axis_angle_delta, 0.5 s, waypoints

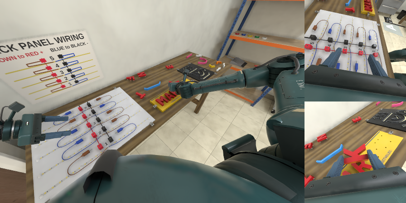R 571 -363 102, 84 -27 -47, -31 -95 0, 66. L 451 240 121, 22 -77 -60, -96 -28 0, 77. Base. Head -20 46. Camera 105 -28 506, 65 -24 -72, -35 -94 0

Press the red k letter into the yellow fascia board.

right position: 0.9 -3.0 -1.4; rotation: 0.10 0.15 -0.98 34.7; gripper: 5.6
left position: 0.0 0.0 -0.1
base: 0.0 0.0 0.0
